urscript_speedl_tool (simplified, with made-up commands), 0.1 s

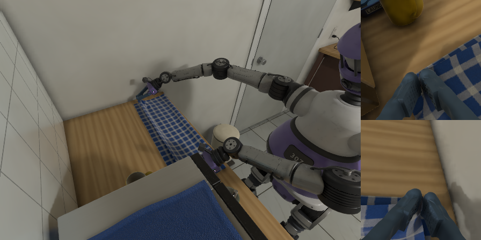R -244 685 940, -80 56 -22, -26 0 97, 1. L 49 686 423, -79 59 -15, -19 0 98, 2. Camera 744, 1 68 73, 100 -2 0

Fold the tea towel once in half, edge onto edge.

right: speedl(in_tool([-0.024, -0.017, 0.079, -0.13, 0.02, 0.09]), a=5)
right: rq_move(255)
left: speedl(in_tool([-0.016, -0.022, 0.074, 0.00, 0.00, 0.00]), a=5)
left: rq_move(255)
